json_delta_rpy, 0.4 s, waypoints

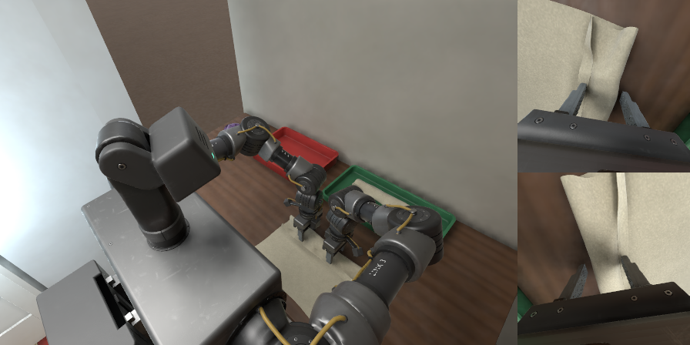R 503 -61 840, 0 0 -100, -100 0 0, 62. L 502 69 841, 0 0 -100, 100 0 0, 62. Base. Camera 10 -310 1755, 44 58 -68, 73 -67 -9

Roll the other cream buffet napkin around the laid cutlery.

{"right": {"position": {"x": 0.1, "y": 0.0, "z": -3.5}, "rotation": {"roll": 0.0, "pitch": -0.1, "yaw": 0.0}}, "left": {"position": {"x": -0.2, "y": 0.5, "z": -3.9}, "rotation": {"roll": -0.1, "pitch": -0.1, "yaw": 0.0}}, "base": {"forward": -0.2, "left": 0.0, "turn_left": 0.0}}
